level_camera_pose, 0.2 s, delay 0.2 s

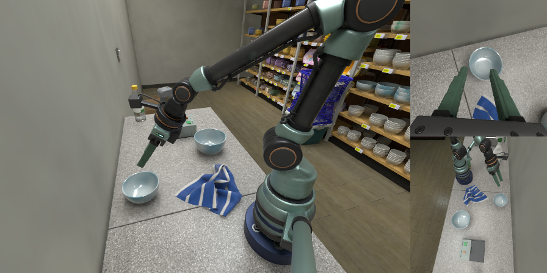R -163 317 413, -54 83 13, 10 -9 99, 40. Camera 529, 0 52 85, 100 0 0
R459579353446583513510491599040

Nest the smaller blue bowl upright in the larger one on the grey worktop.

R447594352428567515510489599040
